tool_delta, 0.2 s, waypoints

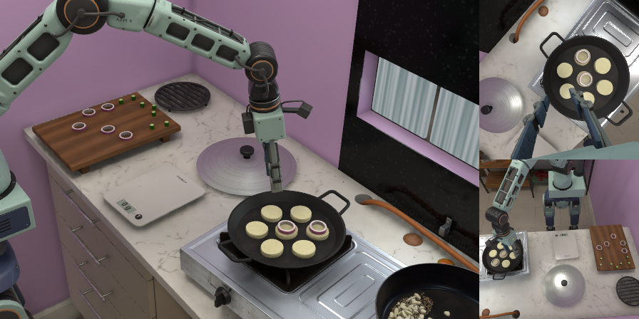R 90 888 1212, 14 99 2, 13 0 -99, 51. Base. Camera 1101, 1 57 82, 100 -2 0

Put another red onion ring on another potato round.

R464461495501498489500 B500500500
